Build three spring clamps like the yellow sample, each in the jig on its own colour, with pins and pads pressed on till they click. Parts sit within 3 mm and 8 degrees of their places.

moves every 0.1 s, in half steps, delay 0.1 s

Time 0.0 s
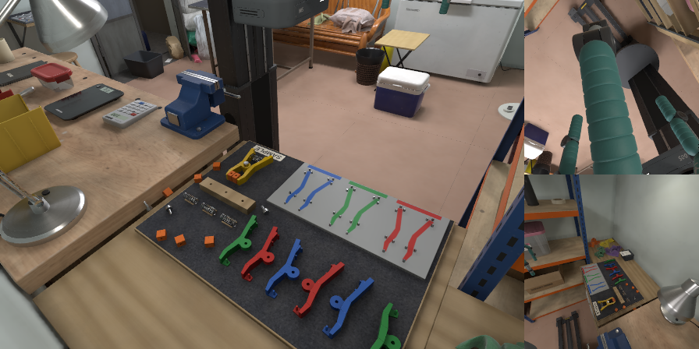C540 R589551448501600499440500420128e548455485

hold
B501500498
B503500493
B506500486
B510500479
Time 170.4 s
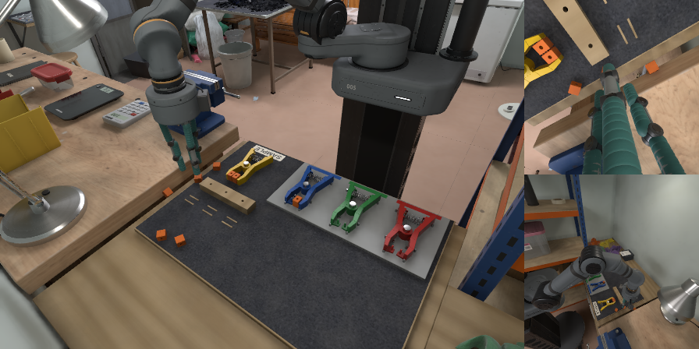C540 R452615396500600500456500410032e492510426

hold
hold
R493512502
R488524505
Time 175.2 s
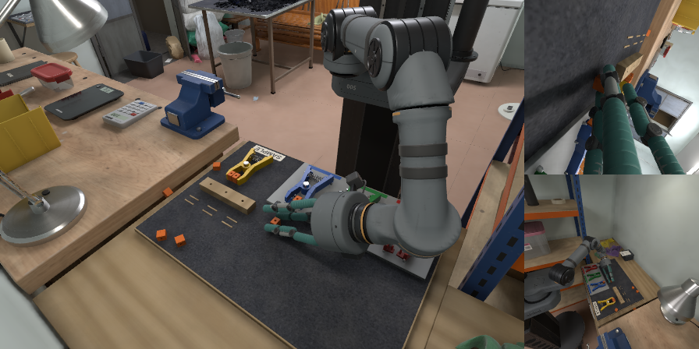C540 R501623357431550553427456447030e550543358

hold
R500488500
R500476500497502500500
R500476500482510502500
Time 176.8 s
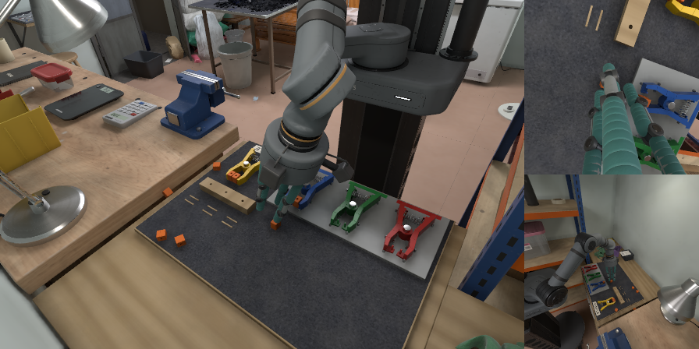C540 R500616358479597516466478591033e526517395

R499516501469570478500
R499520501479554481500
R499522501488534487500
R500516500494518492500
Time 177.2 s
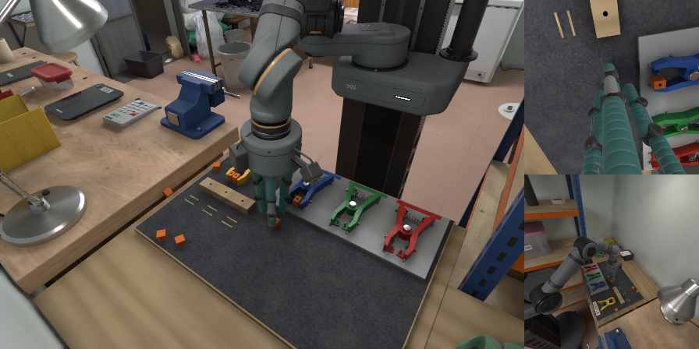C540 R500619358498600501509499600033e518516405

hold
R500500500
hold
hold
R499508501500500500500
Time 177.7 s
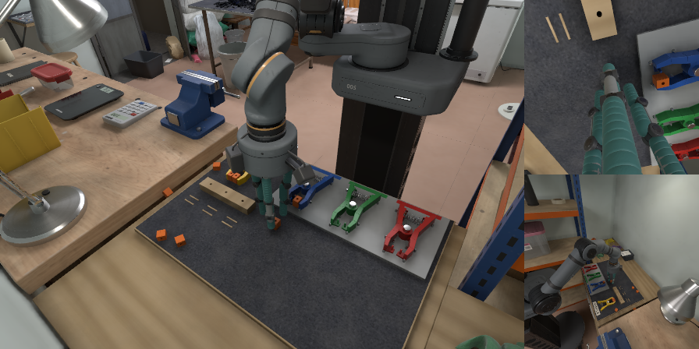C540 R500620358500600499514501599033e516517406

R497516503500502500500
R497516503
R500512500
R501508499
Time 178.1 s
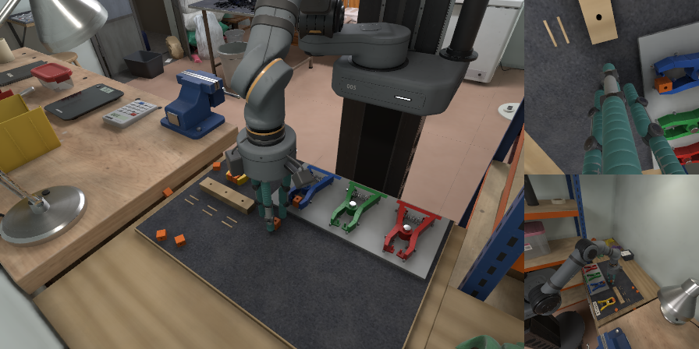C540 R499623358500600499515501599033e515518406

R500504500
R500502500
R500502500500500500476
R500500500
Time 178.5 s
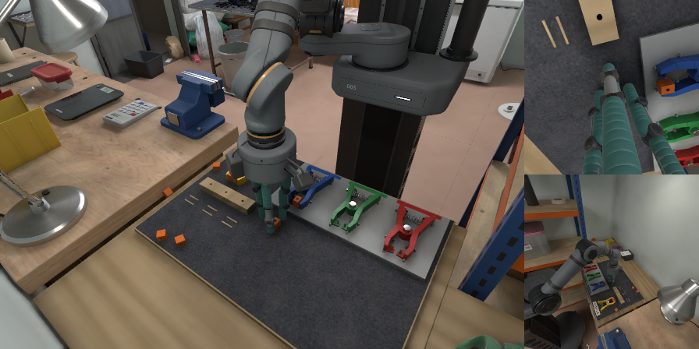C540 R499624358500600499515501599033e515519406

hold
hold
hold
hold
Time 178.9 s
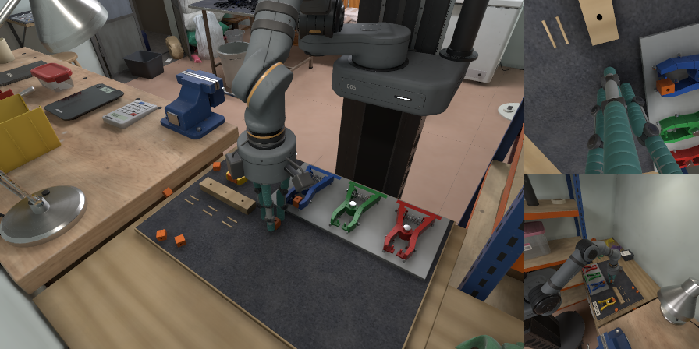C540 R499624358500600499515501599022e515519406

hold
hold
hold
hold
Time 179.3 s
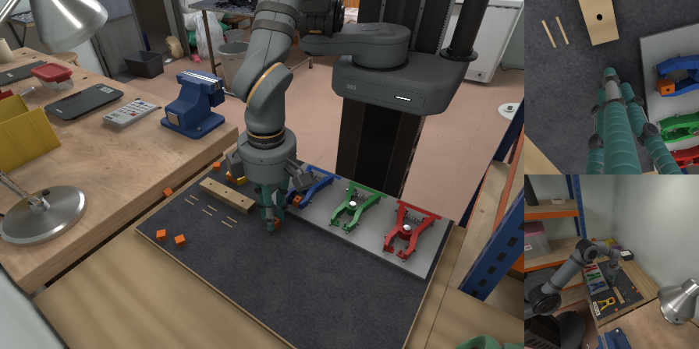C540 R499624358500600499515501599021e515519406

R500488500
R501474501
R508458512
R516452527e515468537
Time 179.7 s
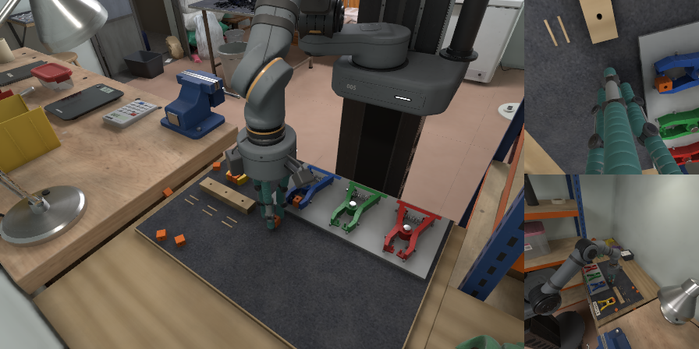C540 R499621358500600499515501599021e516517406

R533460551e524464554
R542478567
R536502556501498499500
R522522536
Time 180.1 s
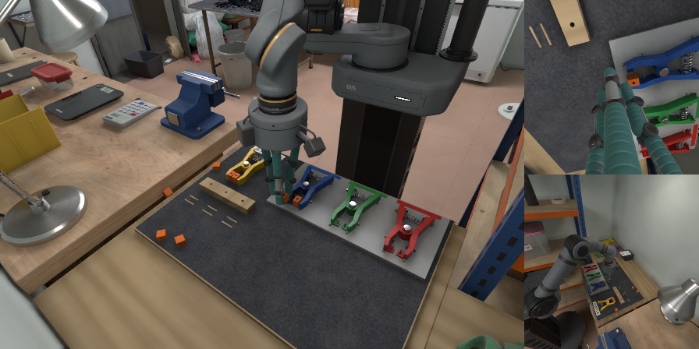C540 R505613368499600498515502599021e521510417

R511520515
hold
R501500501
hold
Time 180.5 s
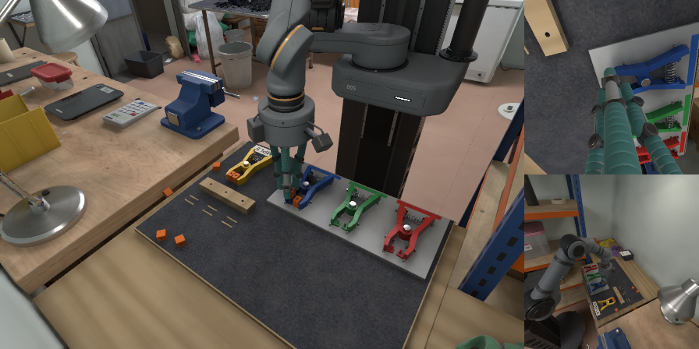C540 R509616373500600499514501599021e522509420

hold
R500504500
R500506500499502501500
R500508500
